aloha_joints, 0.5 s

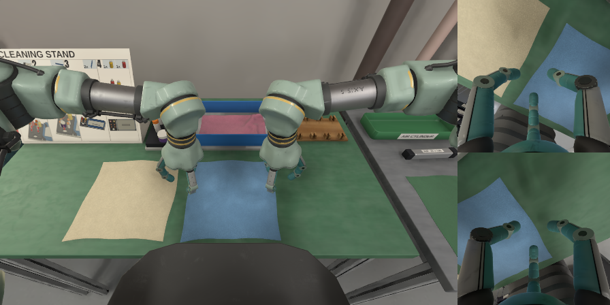R joints 99 29 -106 116 -121 101 24, 431 -133 68, 2 -12 -99, -86 -51 5, 52, tips 0 -34 146, 30 17 146, -29 17 146. L joints 96 28 -102 116 -123 104 25, 427 118 68, 1 12 -99, 87 -49 -5, 51, tips 0 34 146, 29 -17 146, -29 -17 146. Torso joints 350. Base. Head 0 48. Camera 105 0 532, 67 0 -75, 0 -100 0
[1.684, 0.484, -1.783, 2.018, -2.142, 1.822, 0.440, 0.36, 0.000, 0.034, 0.146, 0.029, -0.017, 0.146, -0.029, -0.017, 0.146, 1.729, 0.514, -1.842, 2.030, -2.109, 1.758, 0.421, 0.36, 0.000, -0.034, 0.146, 0.030, 0.017, 0.146, -0.029, 0.017, 0.146, 0.350, 0.000, 0.000, 0.000, -0.001, 0.838]

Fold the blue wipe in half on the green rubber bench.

[1.652, 0.490, -1.786, 2.072, -2.164, 1.817, 0.502, 0.36, 0.000, 0.034, 0.146, 0.029, -0.017, 0.146, -0.029, -0.017, 0.146, 1.699, 0.519, -1.848, 2.078, -2.127, 1.751, 0.467, 0.37, 0.000, -0.034, 0.146, 0.030, 0.017, 0.146, -0.030, 0.017, 0.146, 0.350, 0.000, 0.000, 0.000, 0.000, 0.838]
